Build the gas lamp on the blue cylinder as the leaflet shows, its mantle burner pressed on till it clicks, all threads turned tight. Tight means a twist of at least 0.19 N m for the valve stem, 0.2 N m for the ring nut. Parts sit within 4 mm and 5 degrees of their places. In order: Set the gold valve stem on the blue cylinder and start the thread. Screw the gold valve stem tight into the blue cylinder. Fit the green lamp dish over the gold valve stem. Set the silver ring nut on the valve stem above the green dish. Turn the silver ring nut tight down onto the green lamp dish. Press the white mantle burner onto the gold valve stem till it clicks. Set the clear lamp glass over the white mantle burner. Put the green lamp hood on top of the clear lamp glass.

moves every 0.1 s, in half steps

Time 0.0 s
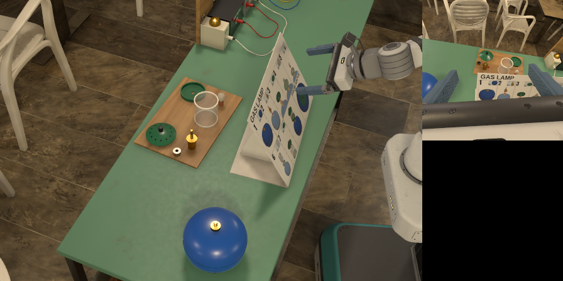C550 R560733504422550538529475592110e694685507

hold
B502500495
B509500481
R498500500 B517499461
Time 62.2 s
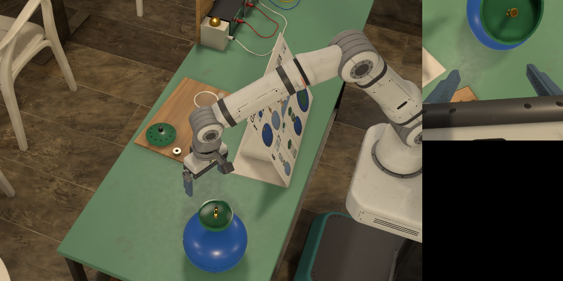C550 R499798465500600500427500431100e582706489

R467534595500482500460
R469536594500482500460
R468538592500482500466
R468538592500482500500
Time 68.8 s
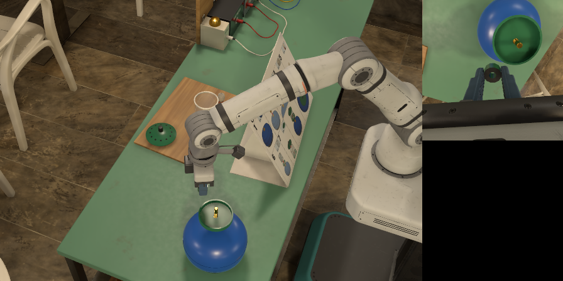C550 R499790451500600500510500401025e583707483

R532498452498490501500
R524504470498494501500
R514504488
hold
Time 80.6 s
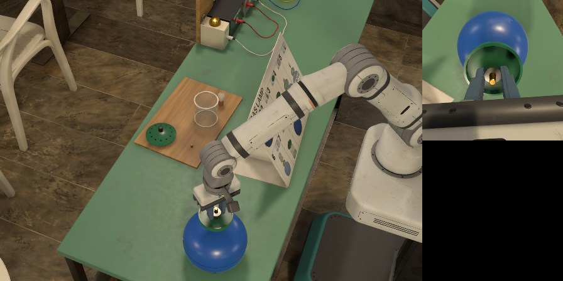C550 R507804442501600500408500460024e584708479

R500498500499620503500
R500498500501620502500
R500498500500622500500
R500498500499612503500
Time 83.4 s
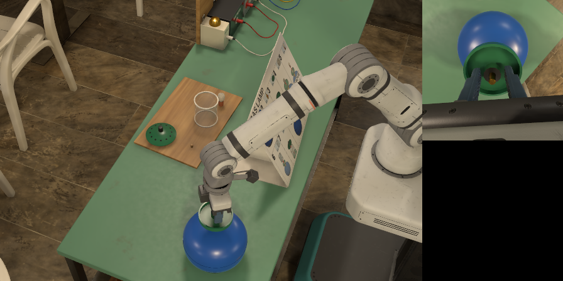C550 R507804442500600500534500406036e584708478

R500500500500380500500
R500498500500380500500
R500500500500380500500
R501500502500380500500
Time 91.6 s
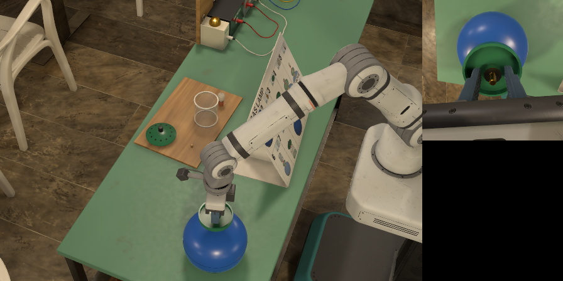C550 R507804442500600500507500600036e584708479

R500498500
hold
hold
hold
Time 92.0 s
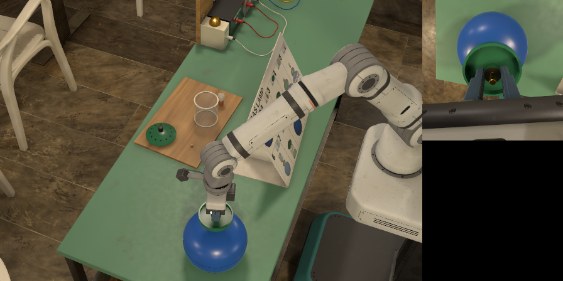C550 R507804442500600500507500600024e584708479

R500500500500526500500
R500500500500572500490
R500500500500604500500
R500502500498616501500
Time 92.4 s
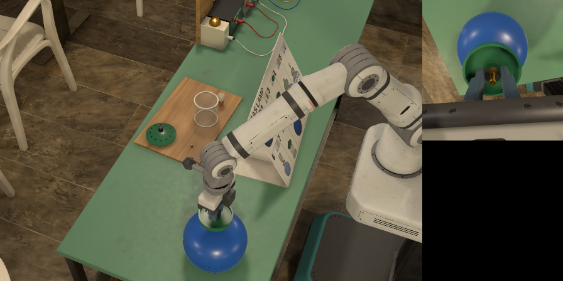C550 R507804442500600500559500581024e584708478

R500502500498620501500
R500500500498620501500
R500500500498620501500
R500500500498622501500
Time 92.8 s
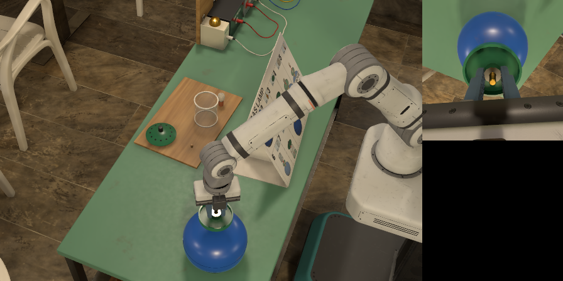C550 R507804442501600500600499505024e584708479

R500500500499622503500
R500500500499620503500
R500500500499620503500
R500500500501622502500
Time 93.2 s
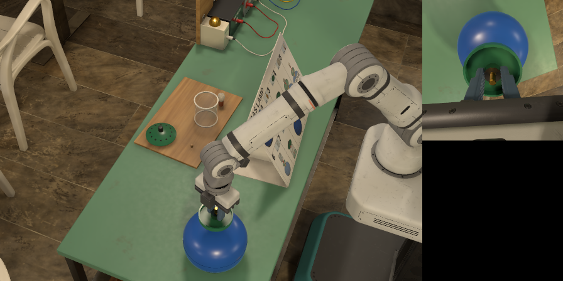C550 R507804442500600500566500425024e584708479

R500500500500622500500
R500500500499620503500
R500500500501620502500
R500500500500620500500
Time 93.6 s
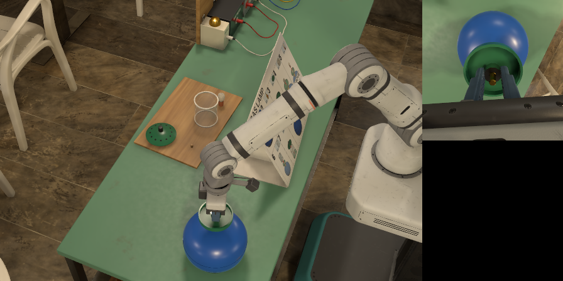C550 R507805442500600500482500402024e584708478

R500500500498620501500
R500500500498622501500
R500500500500622500500
R500500500499620503500
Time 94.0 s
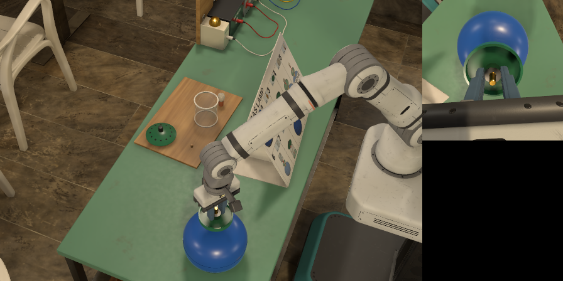C550 R507805442500600500412500453024e584708478

R500500500499618503500
R500500500498618501500
R500500500498604501500
R500500500501580502500
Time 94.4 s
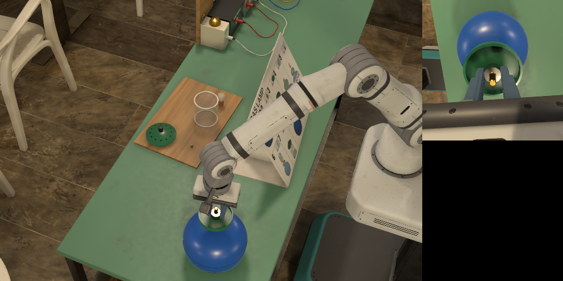C550 R507805442501600500405501530024e584708478

R500500500501558502500
R500500500499540503500
R500500500499524503500
hold
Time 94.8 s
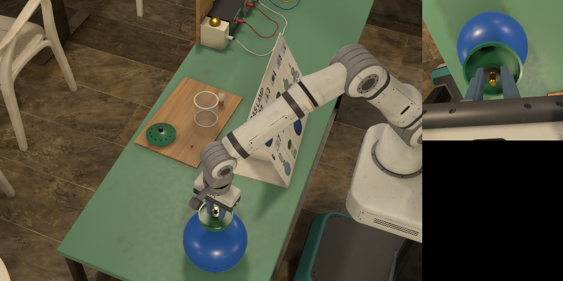C550 R507805442500600500416500554024e584708478

R500500500500502500500
hold
hold
R500500500500508500500
R500500500500516500500
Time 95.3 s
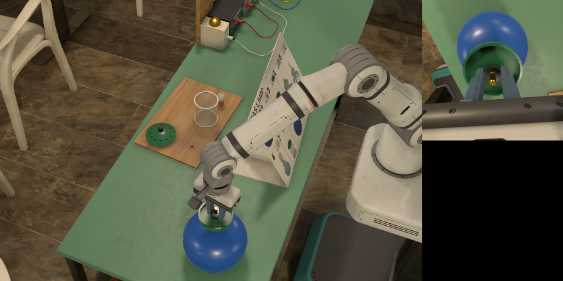C550 R507805442500600500417500556024e584708478

R500500500500520500500
R500500500500522500500
R500500500500522500500
R500500500500520500500
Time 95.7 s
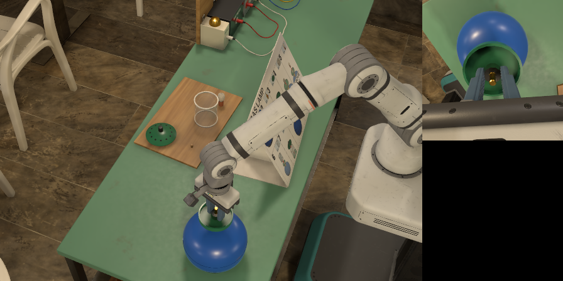C550 R507805442500600500426500567024e584708478

R500500500500520500500
R500500500501520502500
R500500500501514502500
R500500500500508500500
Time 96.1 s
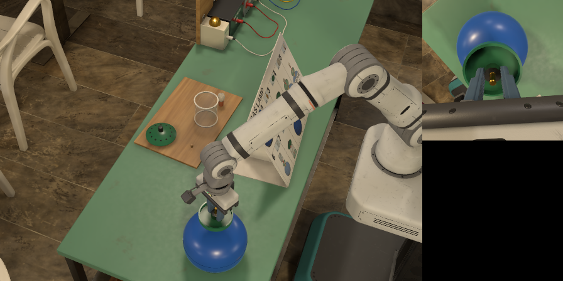C550 R507805442500600500434500575024e584708478

hold
R500500500500500500500
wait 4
R500500500500500500512
hold
